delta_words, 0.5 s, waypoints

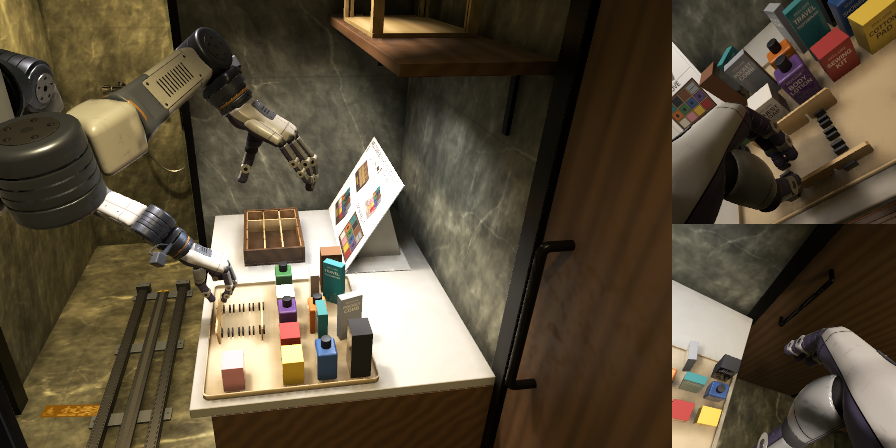R -97 326 785, 0 100 0, 100 0 -8, 96, tips 15 -12 123, 21 106 124, 4 106 125, -13 107 122, -28 104 102. L -266 692 943, 7 100 2, -98 7 -16, 13, tips 15 -33 124, 24 -61 125, 6 -61 125, -10 -40 67, -22 -39 60. Base. Camera 772, 1 47 88, 100 -1 0

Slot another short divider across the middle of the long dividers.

R right 0 L left 4 down 38 near 4 cw 1 open 1t500500500i500500500m500500500r500500500l500500500
